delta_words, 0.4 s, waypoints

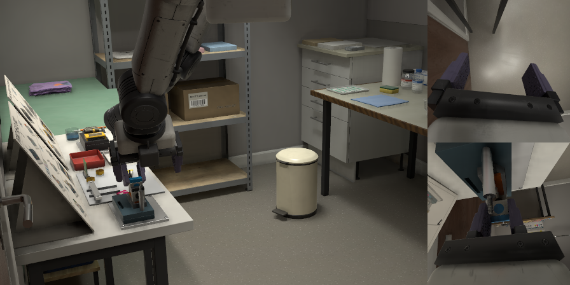R -226 508 1328, 20 84 -51, 93 0 37, 31. L -131 327 924, -8 83 55, 97 -5 22, 94. Base. Camera 601, -1 30 95, 100 4 0

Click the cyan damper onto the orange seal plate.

R down 7 tipaway 0 close 30 L right 0 B500500500
